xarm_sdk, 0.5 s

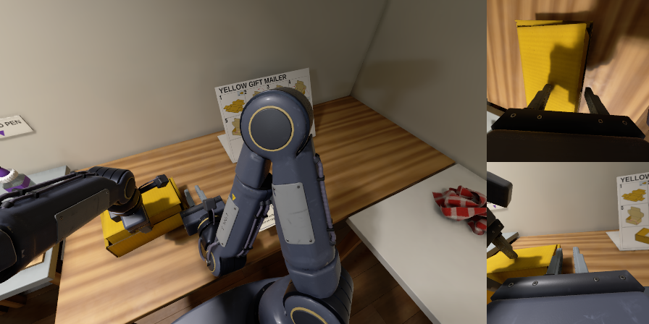R 423 -51 131, 98 8 -16, 8 -100 -3, 20. L 424 99 100, 26 3 -97, -96 -10 -26, 67. Base. Camera 44 -34 634, 62 -29 -73, -43 -90 0
right.set_servo_cartesian([423.5, -50.5, 131.3, -169.3, -80.9, -6.1])
right.set_gripper_position(156)
left.set_servo_cartesian([424.4, 99.4, 99.5, -165.0, -0.2, -83.8])
left.set_gripper_position(516)
base.move(0.0, 0.0, 0.0)

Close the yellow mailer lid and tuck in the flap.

right.set_servo_cartesian([423.4, -50.6, 131.3, -169.2, -80.9, -6.1])
left.set_servo_cartesian([419.2, 98.5, 77.6, -168.3, 0.0, -83.8])
left.set_gripper_position(513)
base.move(0.0, 0.1, 0.0)
